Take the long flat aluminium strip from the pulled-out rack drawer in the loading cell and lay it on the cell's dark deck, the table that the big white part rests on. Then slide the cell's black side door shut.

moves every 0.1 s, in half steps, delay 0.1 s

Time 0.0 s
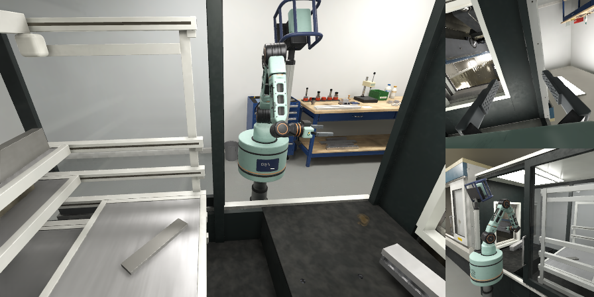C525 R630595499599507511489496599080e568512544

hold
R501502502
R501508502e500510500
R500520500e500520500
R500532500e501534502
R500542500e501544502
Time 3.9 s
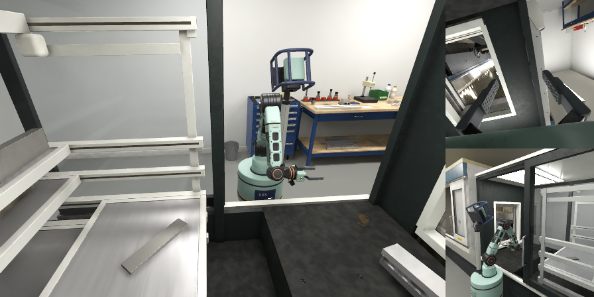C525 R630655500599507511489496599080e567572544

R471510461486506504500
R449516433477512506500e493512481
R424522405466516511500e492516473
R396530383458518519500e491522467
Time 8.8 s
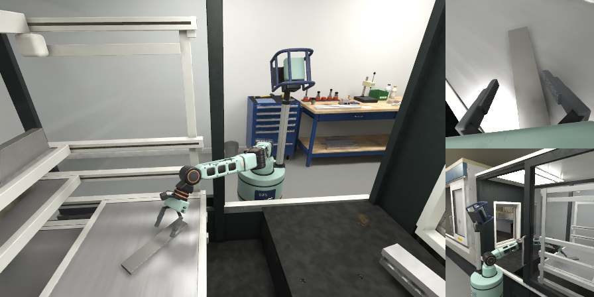C525 R442665409459572444420500559080e543632500

R465548476
R477544484
R490536492
R496526495
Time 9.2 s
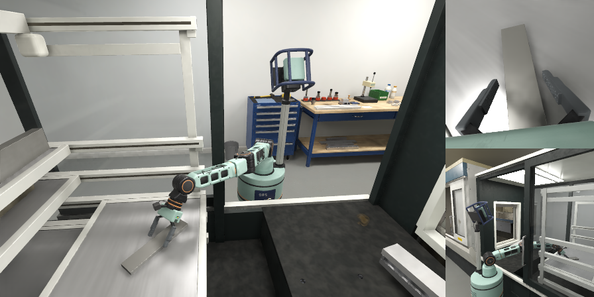C525 R436673405459572444420500559080e531640502

R499514498
hold
hold
R500500500500500500460
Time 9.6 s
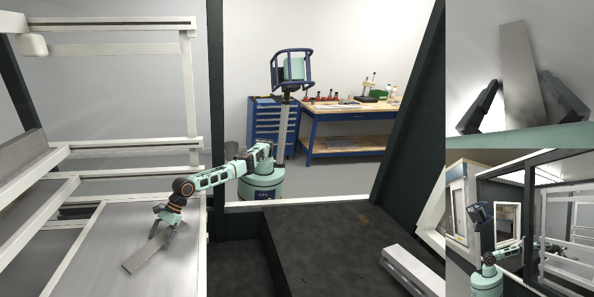C525 R436676405459572444420500559080e530642502

R498500501500500500460
R498500501500500500460
hold
hold
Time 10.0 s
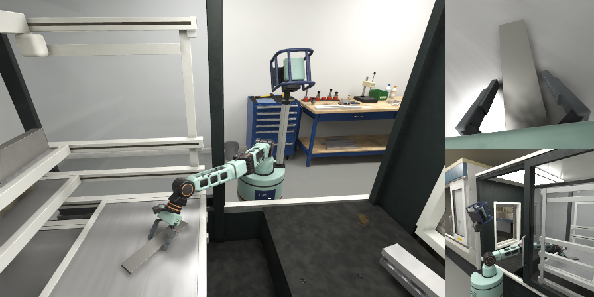C525 R436676405459572444420500559072e530642502

R500498500500500500460
R500498500500500500490
R500492500500500500490
R503486501500500500490
R503472503
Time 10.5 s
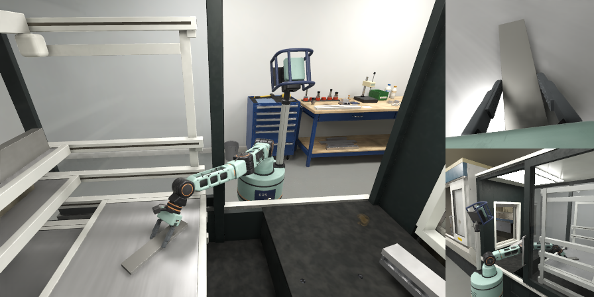C525 R436676405459572444420500559060e530642502

R509460505
R512452508
R518450511e533474491
R524458513
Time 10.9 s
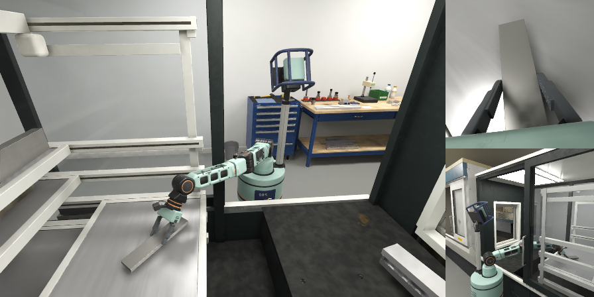C525 R437672405459572444420500559060e531639503

R523466516
R518480510
hold
hold
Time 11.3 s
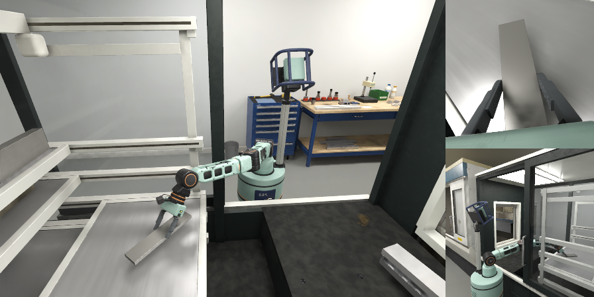C525 R441667407459572444419500559060e538635501

hold
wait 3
R502492504
hold
R502492504
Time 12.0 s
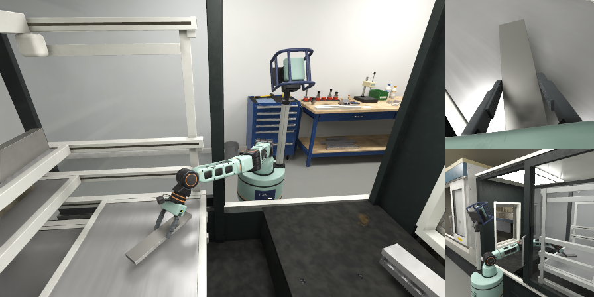C525 R441667407459572444420500559060e538635501

hold
hold
R519492507498496501500
R539490513498492501500
R572488522498488501500
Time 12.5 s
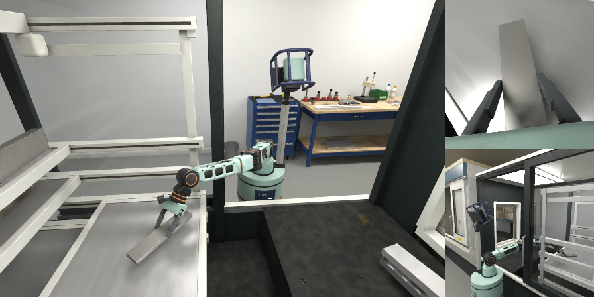C525 R441666408459572444419500559060e539634500

R597490528501486502500e616454484
R615492535501482502500e631448493
R629492537500480500500e633446503
R633492540500480500500e627442512
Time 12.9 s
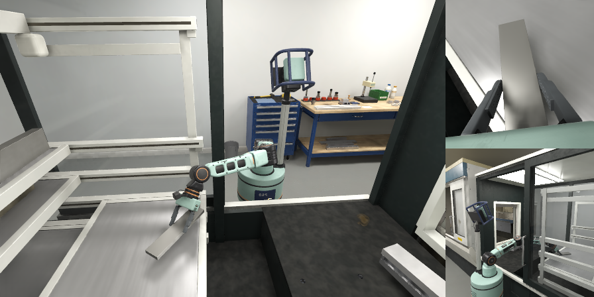C525 R456665412464572440414500552060e558627498

R637494539500480500500e622444521
R637498534500482500500e618450527
R638500531500482500500e613456532
R638504527500484500500e609462536
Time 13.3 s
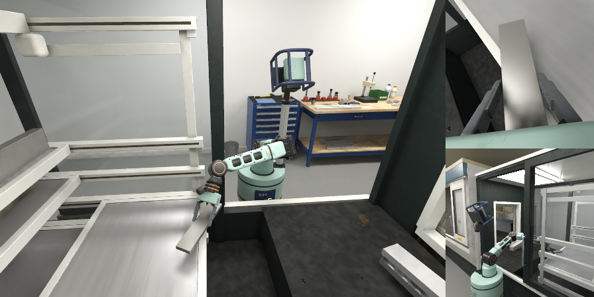C525 R482665419472572436408500540060e580617501

R639508524500484500500e603468538
R638512518500486500500e602476541
R637516516500488500500e599482543
R636518514500488500500e596486546
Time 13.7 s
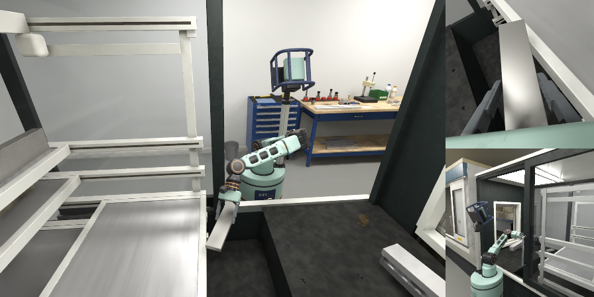C525 R506668423478572434405500531060e598611508

R637518512500488500500e592490548
R636518513500488500500e589492550
R636520513500488500500e588496552
R634524513500488500500
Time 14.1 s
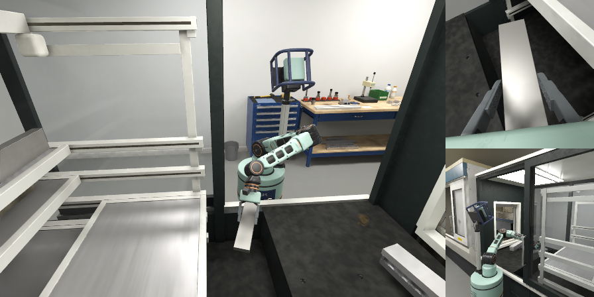C525 R530672425483572433403500524060e615609516

R634528513500488500500
R633534512500490500500e576508555
R631538512498490501500e575516554
R631542512498490501500e572522551
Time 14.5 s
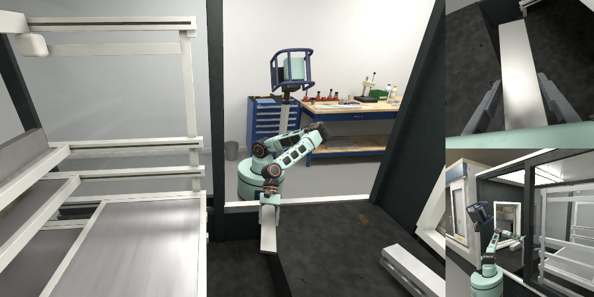C525 R553678427487572432402500518060e629609526

R627546514500488500500e565522550
R625552513500488500500e561526547
R623558514500488500500e558532546
R620560513500490500500e556534545
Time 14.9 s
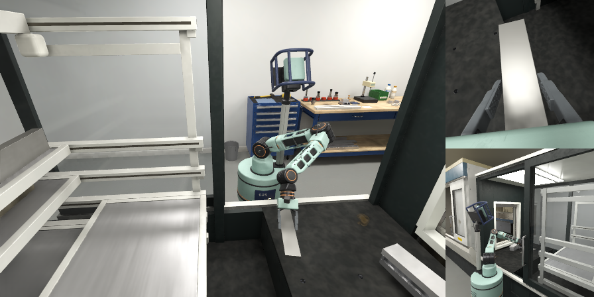C525 R576687429492572431401500511060e641614534

R619564514499490498500e555540543
R616566513499490498500
R616568513500488500500
R616568513500490500500
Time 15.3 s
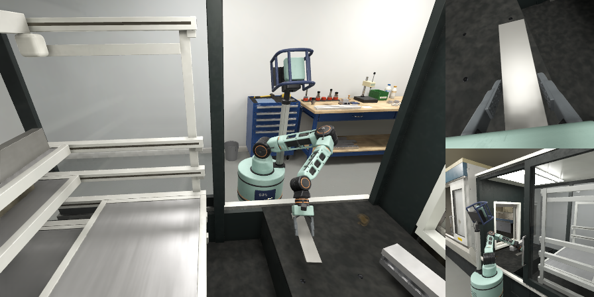C525 R596699431497572431400500505060e651621542

R614570514500490500500
R604578512500490500500
R588586510498488501500
R565588508498488501500
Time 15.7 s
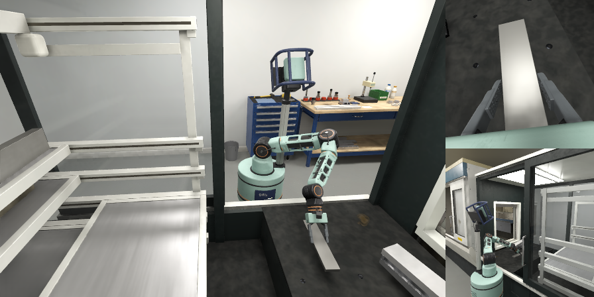C525 R614711432500572431400500500060e658629548

R545582508499490498500
R527566505
R514552502500496500500
R505532502
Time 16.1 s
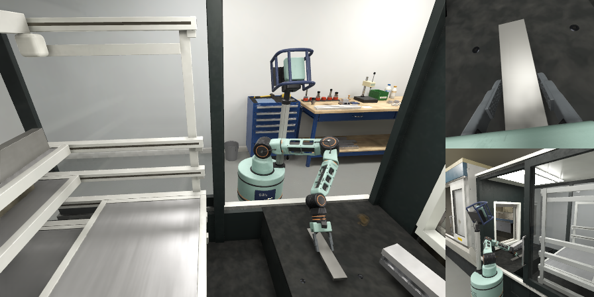C525 R624727433504572431400500494060e663642549

R503518501
R499508503
hold
hold
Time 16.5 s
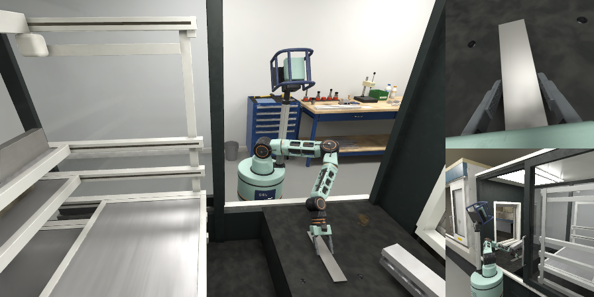C525 R624731433505572431400500493060e663646549

hold
hold
R499500503
R499504503
R499506503
R499496503
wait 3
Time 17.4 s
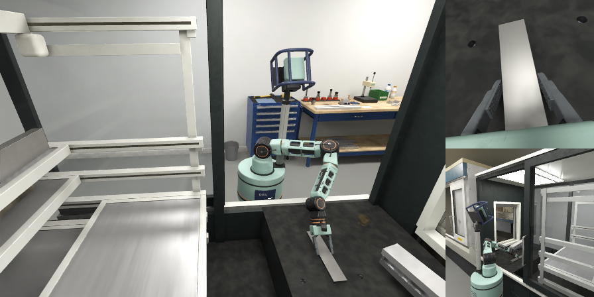C525 R624731433505572431400500493060e664647549

R500496500
hold
R500498500500500500512
R500494500
R500490500500500500520
R500488500
R500482500
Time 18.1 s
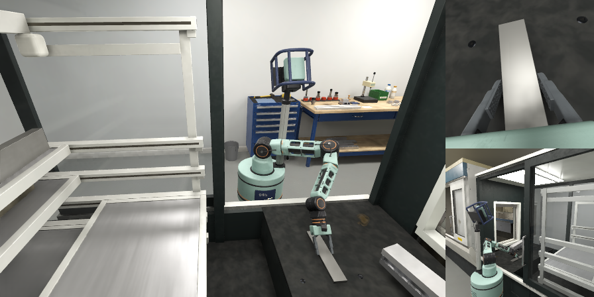C525 R624731433505572431400500493063e663646549

R499482503
R499470503
R499452507
R499436512
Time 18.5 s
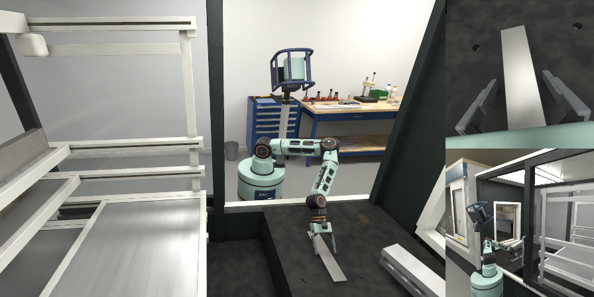C525 R624726433505572431400500493080e663643550

R498430521
R498440521
R500464515
hold
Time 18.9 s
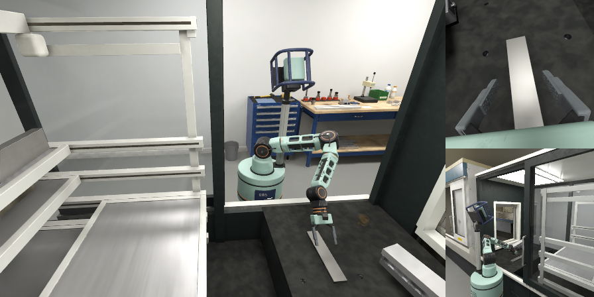C525 R624715437505572431400500493080e662633553

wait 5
R500500500
hold
hold
hold
R497498499500502500500
R497494497499504498500
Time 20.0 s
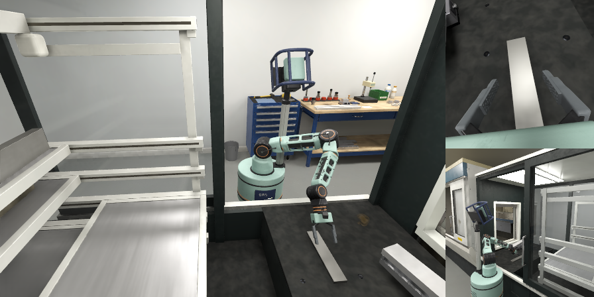C525 R624715437505572431400500493080e662632554

R496488495500506496500e497494499
R492482493499508494500e497492499
R490476492498512492500e495488498
R486470489498516492500e491482495
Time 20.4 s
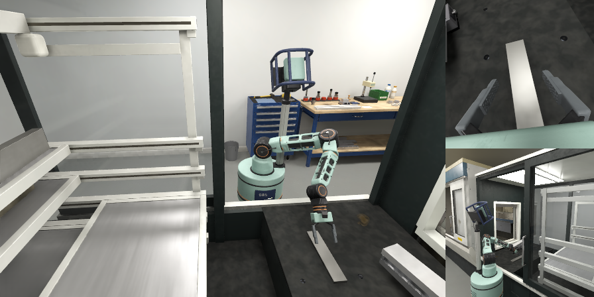C525 R623713436504572430400502497080e662631554

R483464488499518489500e492480497
R482458484499520487500e489478496
R476452482498524486500e489478494
R473448479497528484500e486472493
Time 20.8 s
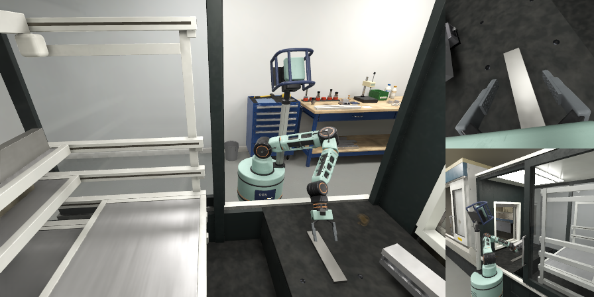C525 R621707433501571430401509508080e660628553

R468440479496530482500e484468494
R463434477493532481500e482464495
R459428477493534479500e480462496
R456422476492536477500e478460495
